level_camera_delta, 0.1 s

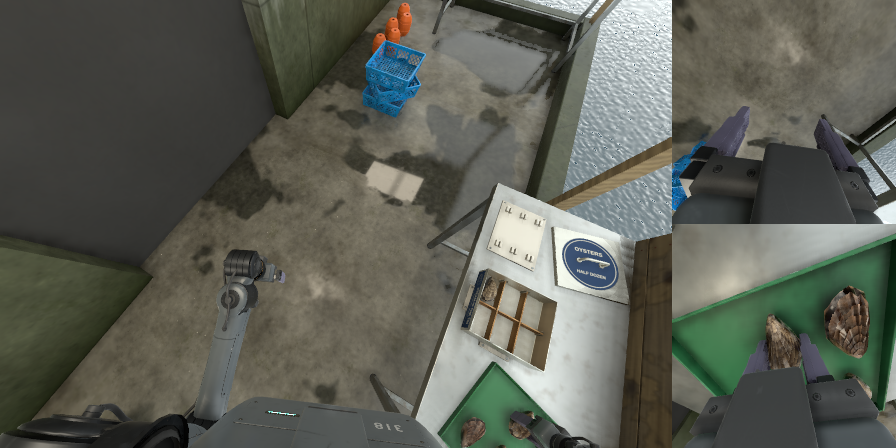R 562 846 -316, 0 100 0, 55 0 -84, 44. L -230 761 112, 0 100 0, 100 0 -10, 94. Base. Camera 870, 0 93 37, 100 0 0

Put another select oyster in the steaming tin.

R500487500500500500491 B500500500
